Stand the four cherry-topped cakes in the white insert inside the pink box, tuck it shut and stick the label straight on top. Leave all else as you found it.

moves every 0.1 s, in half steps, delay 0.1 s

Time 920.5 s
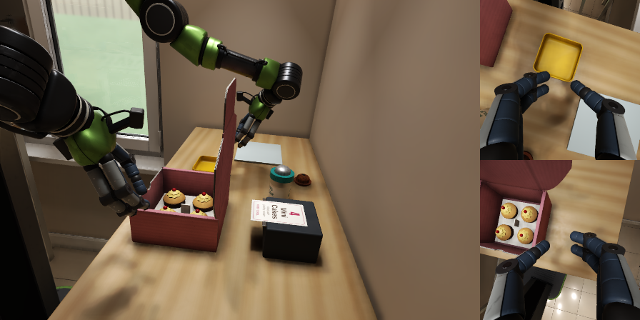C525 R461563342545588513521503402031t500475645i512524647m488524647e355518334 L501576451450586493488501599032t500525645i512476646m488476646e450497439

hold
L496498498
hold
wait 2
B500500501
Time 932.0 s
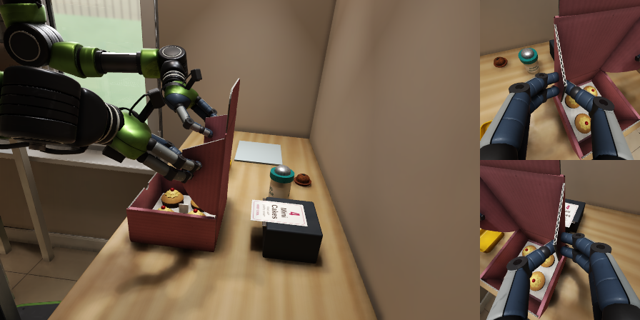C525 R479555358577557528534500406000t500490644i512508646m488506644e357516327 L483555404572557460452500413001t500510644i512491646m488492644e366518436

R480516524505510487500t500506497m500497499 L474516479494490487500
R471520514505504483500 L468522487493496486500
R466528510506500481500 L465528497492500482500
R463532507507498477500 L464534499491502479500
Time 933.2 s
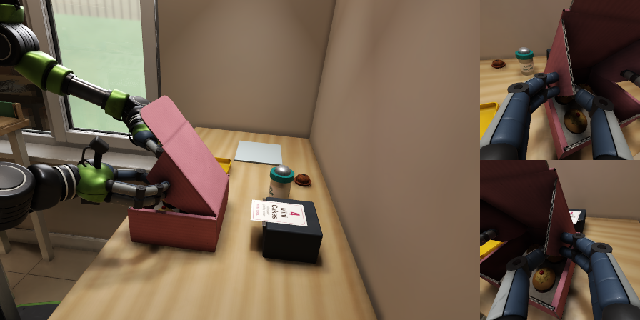C525 R464572362594518529529500404000t500489645i512508645m488505644e346513325 L468572403588518457456500410001t500510644i512491646m488493644e353518435

R491536496504498484500 L491538505493502484500i500514494m500501499
R493530495503498486500 L494532504494502487500i500515494m500502499
R497520497
Rm500497498 L498510499
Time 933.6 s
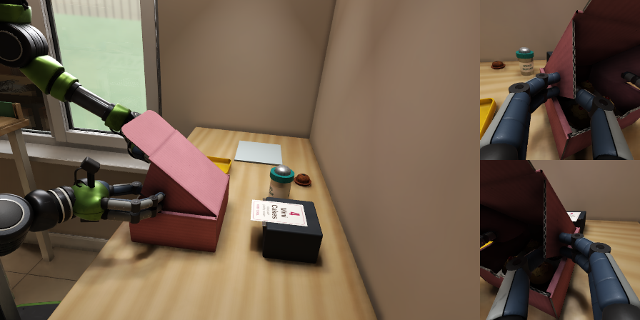C525 R463578361595509529530500404000t500489645i512506645m488506644e351515326 L467577404589509456455500410000t500510644i512493645m488493644e358518436

R500502500501500498500 L499504497500500500500
L499502497
hold
hold
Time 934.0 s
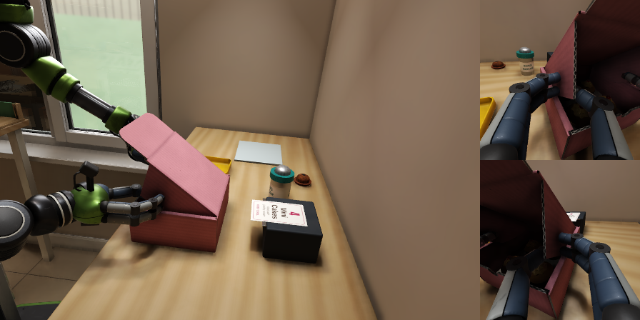C525 R463578361595508529529500404000t500489645i512506645m488506643e351515326 L467578404590508456456500410000t500510644i512493645m488493644e359518436

L498500499500500500500
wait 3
Lt500494497i500510496
Ri500490496m500496499 L499500497t500497499i500504499m500501500
Lt500501500i500499500m500499500
Lt500502500i500498500m500498500
Lt500503500i500497500m500497500
Lt500504500i500497500m500496500
L500500500t500505500i500492500m500492501
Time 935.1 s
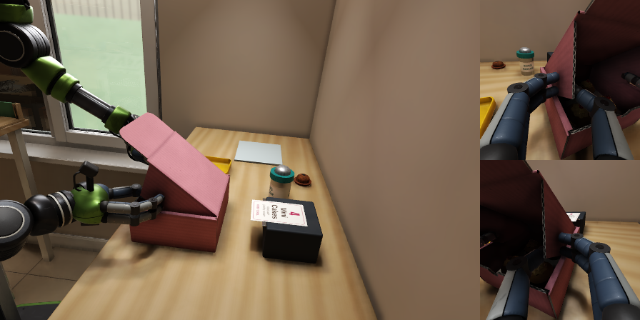C525 R463578361595508529529500404000t500489645i512506645m488506644e351515326 L467578404589508456456500410006t500513645i512490646m488491644e358518436

Lt500505500i500491500m500490502
Lt500503501
Lt500502501i500497501m500497502
Li500500501m500500501
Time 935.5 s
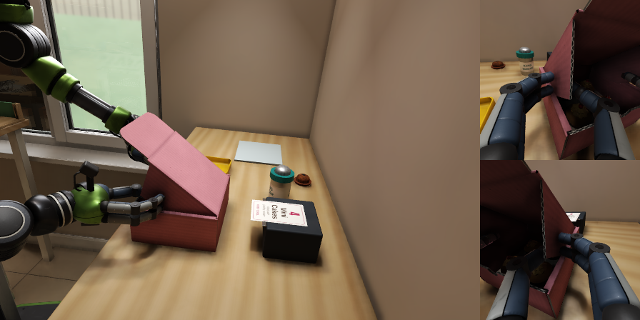C525 R463578361595508529529500404000t500489645i512505645m488506644e351515326 L467578404589508456456500410020t500518645i512481646m488481646e359518436

L480500501
L458500503500502500500i500501500
L436502505
L426498507t500503500i500498500m500498500
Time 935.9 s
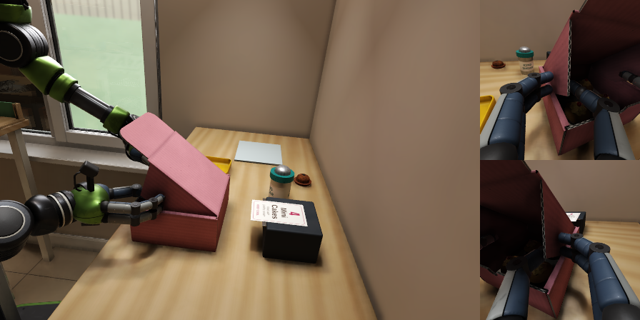C525 R463578361595508529529500404000t500489645i512505645m488505644e351515326 L461578404589509455455500411020t500519646i512482647m488482646e354518435

L422496508509500499500t500511500i500489500m500489500
L424490508522502498500t500516500i500485500m500485500
Rm500495498 L425472511533504498500i500487500
L425454515540504497500
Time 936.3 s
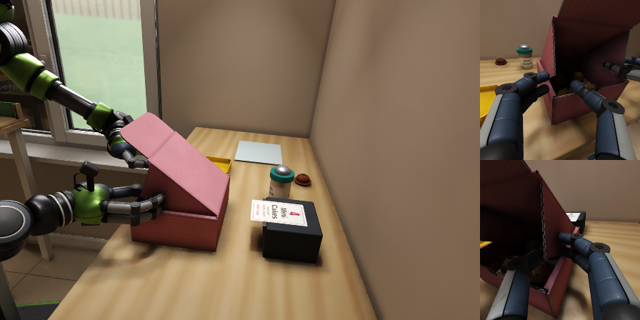C525 R463578361595508529529500404000t500489645i512505645m488506644e351515326 L450577405589512455454507411043t500531646i512471647m488471646e339516432

L432428518543504495500m500497500
L443406518545504496500
L463388513545506496500
L479378504546506497500
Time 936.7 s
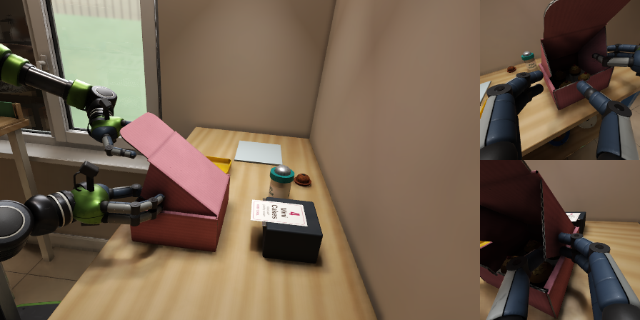C525 R463578361595508529529500404000t500489645i512505645m488505644e352515326 L438562409588523457452533419052t500535646i512466647m488467646e321510425

L495382491546506497500
L506390479546504497500
L515404467545504496500
L521416459545504496500
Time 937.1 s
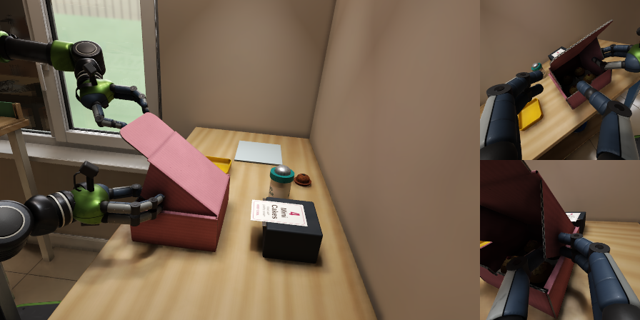C525 R463578361595508529529500404000t500489645i512505645m488505644e352515326 L437546407587532462450552431052t500535646i512466647m488466646e313507432

L528430451545506496500
L536440448545506496500
L544450449545504496500
L550458449545504496500
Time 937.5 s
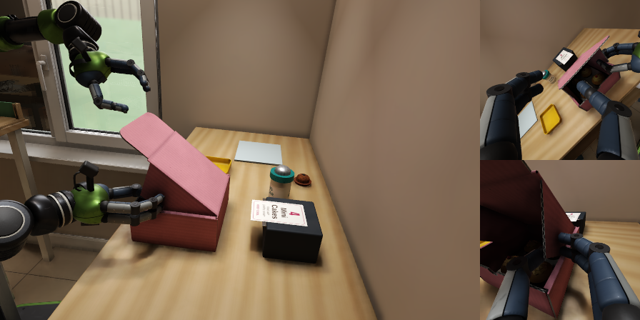C525 R463578361595508529529500404000t500489645i512505645m488505644e352515326 L442534399586540468449569449052t500535646i512466647m488466646e322511445

L555468453546504497500
L558480456546504497500
L558492463546504499500
L551500469546504499500
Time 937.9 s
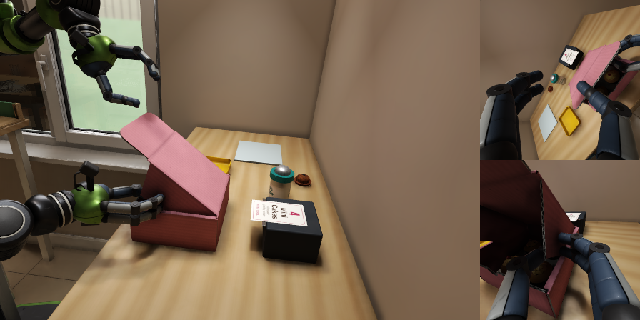C525 R463578361595508529529500404000t500489645i512505645m488505644e351515326 L452529391586546478450581471052t500535646i512466647m488466646e342517444

L539510477546504499500
L524516484544506498500
Ri500492497m500495497 L510518491537504500500
L499516497529504498500
